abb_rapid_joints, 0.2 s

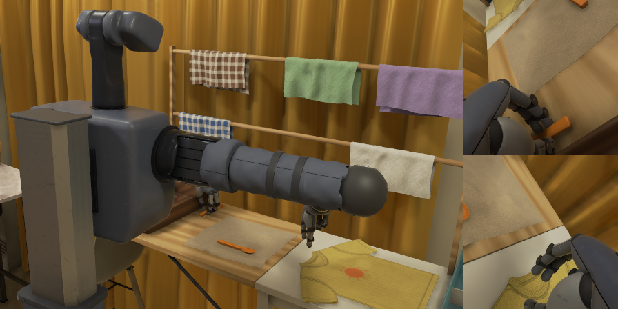R joints 72 92 -93 120 75 -35 7, 430 -370 103, 0 0 -100, 90 43 0, 30, tips 15 24 124, 24 69 125, 6 69 125, -10 40 66, -21 39 60. L joints 69 16 -82 42 113 -64 -84, 635 77 16, 6 -1 -100, 11 99 0, 10, tips 14 -34 125, 24 -58 126, 6 -59 125, -10 -42 57, -22 -41 52. Torso joints 701. Base. Camera -715 -689 680, 86 43 -28, 46 -89 4
T_ROB_R: MoveAbsJ [71.9,92.1,-92.7,120.2,75.0,-34.9,7.2], vmax, fine, tool0;
T_ROB_R: g_MoveTo 29.7;
T_ROB_R: Set_thumb [15.2,24.3,124.3];
T_ROB_R: Set_index [23.7,69.0,125.4];
T_ROB_R: Set_middle [6.3,69.1,125.1];
T_ROB_R: Set_ring [-9.8,39.9,66.0];
T_ROB_R: Set_little [-21.2,38.8,59.8];
T_ROB_L: MoveAbsJ [69.1,16.3,-82.4,42.4,113.0,-64.0,-84.3], vmax, fine, tool0;
T_ROB_L: g_MoveTo 9.8;
T_ROB_L: Set_thumb [14.3,-33.8,124.9];
T_ROB_L: Set_index [24.2,-58.4,125.9];
T_ROB_L: Set_middle [6.1,-58.9,125.2];
T_ROB_L: Set_ring [-9.9,-41.5,57.4];
T_ROB_L: Set_little [-21.6,-40.9,52.3];
Set_torso [701.4];
Set_base [0.0,0.0,0.0];

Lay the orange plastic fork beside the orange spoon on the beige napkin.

T_ROB_R: g_MoveTo 30.0;
T_ROB_R: Set_thumb [15.2,24.2,124.3];
T_ROB_R: Set_middle [6.3,69.7,125.2];
T_ROB_R: Set_ring [-9.7,40.1,65.4];
T_ROB_R: Set_little [-20.9,38.7,59.8];
T_ROB_L: MoveAbsJ [69.1,16.7,-82.5,43.3,112.7,-63.9,-83.8], vmax, fine, tool0;
T_ROB_L: g_MoveTo 0.0;
T_ROB_L: Set_thumb [17.3,-46.8,120.9];
T_ROB_L: Set_index [22.8,-50.9,123.5];
T_ROB_L: Set_middle [6.0,-53.6,122.8];
T_ROB_L: Set_ring [-9.9,-41.7,56.7];
T_ROB_L: Set_little [-21.3,-41.0,52.0];
